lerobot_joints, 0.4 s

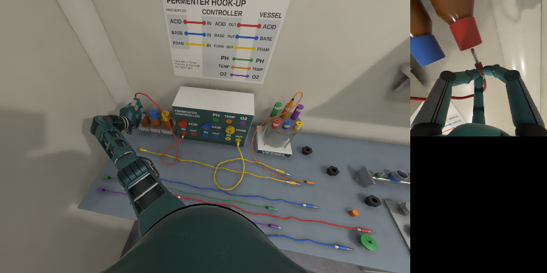R joints -42 52 47 -53 -82 22, 713 327 189, 99 -1 -10, 8 64 76, 5, tips 0 -7 148, 15 9 152, -7 4 150. Torso joints 657. Base. Camera 105 -1 695, 61 -1 -79, -1 -100 0
{"j1.pos": -42.5, "j2.pos": 52.2, "j3.pos": 46.9, "j4.pos": -52.9, "j5.pos": -81.6, "j6.pos": 21.7, "grip.pos": 3, "thumb_x.pos": 0.0, "thumb_y.pos": -6.8, "thumb_z.pos": 148.2, "index_x.pos": 15.2, "index_y.pos": 8.8, "index_z.pos": 152.0, "middle_x.pos": -7.2, "middle_y.pos": 4.2, "middle_z.pos": 149.6, "t1.pos": 657.1, "forward.pos": 0.0, "left.pos": 0.0, "turn_left.pos": 0.0}

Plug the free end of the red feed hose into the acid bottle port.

{"j1.pos": -42.5, "j2.pos": 52.0, "j3.pos": 45.9, "j4.pos": -53.1, "j5.pos": -80.8, "j6.pos": 22.7, "grip.pos": 3, "thumb_x.pos": 1.0, "thumb_y.pos": 2.2, "thumb_z.pos": 142.2, "index_x.pos": -12.8, "index_y.pos": -6.2, "index_z.pos": 132.9, "middle_x.pos": 13.8, "middle_y.pos": -3.8, "middle_z.pos": 135.6, "t1.pos": 657.2, "forward.pos": 0.0, "left.pos": 0.0, "turn_left.pos": 0.0}
